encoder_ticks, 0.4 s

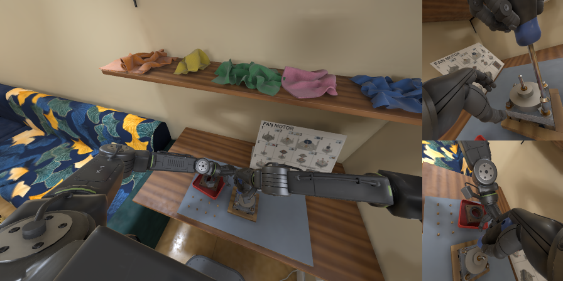R joints 85 32 -108 124 44 -56 65, 403 3 248, -6 -2 -100, 73 69 -6, 22, tips 13 21 104, 21 54 106, 6 55 105, -9 36 47, -18 35 43. L joints 56 41 -95 92 113 -8 -35, 478 29 139, -4 -46 -89, -63 70 -33, 49, tips 13 -8 104, 20 -70 106, 5 -70 105, -8 -34 55, -18 -33 50. Torso joints 842. Base. Camera 131 27 754, 66 23 -71, 33 -94 0
3017,2413,822,3462,2551,1406,2784,22,13,21,104,21,54,106,6,55,105,-9,36,47,-18,35,43,2684,2515,962,3091,3339,1954,1653,49,13,-8,104,20,-70,106,5,-70,105,-8,-34,55,-18,-33,50,842,0,0,2048

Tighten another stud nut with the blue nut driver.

3096,2403,762,3305,3167,1633,1794,6,13,31,102,19,46,104,6,51,104,-8,36,47,-18,35,43,2685,2515,961,3091,3339,1955,1654,50,13,-9,105,20,-70,106,5,-70,105,-8,-34,55,-18,-33,50,842,0,0,2048
